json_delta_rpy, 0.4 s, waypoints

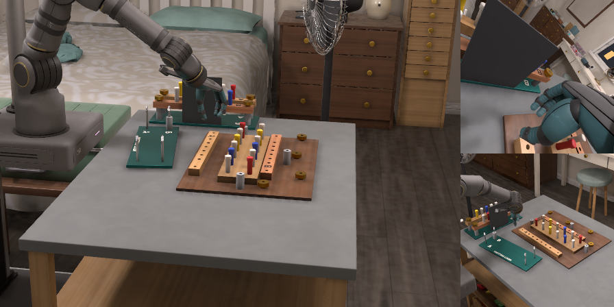R 510 52 67, 4 5 -100, 70 71 6, 30, tips 12 18 105, 18 61 105, 3 61 106. Base. Camera 834 -1861 662, -13 93 -34, 99 15 2

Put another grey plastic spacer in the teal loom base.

{"arm": {"position": {"x": 92.0, "y": -13.4, "z": -2.0}, "rotation": {"roll": -2.7, "pitch": 2.1, "yaw": -28.1}, "thumb": {"thumb_x": 0.1, "thumb_y": -0.3, "thumb_z": 0.0}, "index": {"index_x": 0.0, "index_y": 0.9, "index_z": 0.0}, "middle": {"middle_x": 0.0, "middle_y": 0.1, "middle_z": 0.0}}, "base": {"forward": 0.0, "left": -0.1, "turn_left": 0.0}}
